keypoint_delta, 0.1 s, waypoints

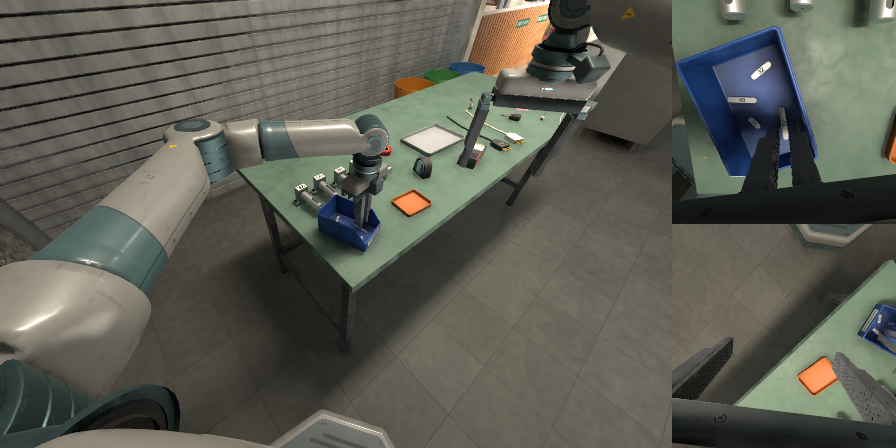R 337 290 452, 0 100 0, -97 0 25, 128. L 72 521 522, 0 100 0, 67 0 74, 13. Camera 567, 0 72 70, 100 0 0

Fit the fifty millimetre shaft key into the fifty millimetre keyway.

R500500500 L501504501498500498498500498
